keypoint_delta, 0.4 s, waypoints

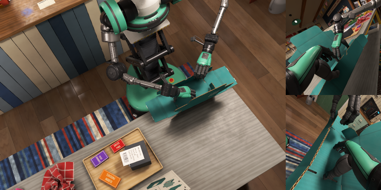R 103 1519 727, 4 100 -5, 93 -2 38, 94, tips 16 -9 124, 21 99 125, 4 101 125, -12 99 122, -28 99 105. L 185 1452 841, -24 84 -49, 28 54 79, 45, tips 14 -18 124, 21 -78 125, 4 -78 126, -12 -78 122, -28 -80 110. Base. Camera 2395, -8 89 44, 100 9 0

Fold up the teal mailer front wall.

R499507500502500503494502499t499502500i500500500m500496500r500500500l500500500 L497501519494500496493490492t500501500i500500500r500500500
